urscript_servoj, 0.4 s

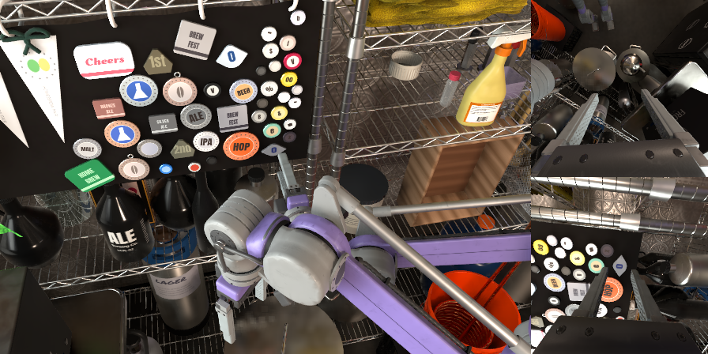R joints -26 13 103 -93 71 4, 602 -134 1279, 70 -71 0, 0 0 -100, 42. L joints 0 15 62 0 86 0, 481 177 1256, 0 0 -100, 0 100 0, 80. Torso joints 331. Camera 255 459 1945, 39 -59 -71, -83 -55 0
servoj([-0.4508, 0.2280, 1.7940, -1.6238, 1.2440, 0.0631]) # right
rq_move(120) # right
servoj([0.0005, 0.2651, 1.0750, -0.0001, 1.5002, -0.0004]) # left
rq_move(0) # left
set_torso([0.331])

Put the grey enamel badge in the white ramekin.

servoj([-0.3862, 0.2785, 1.7747, -1.6249, 1.1800, 0.0674]) # right
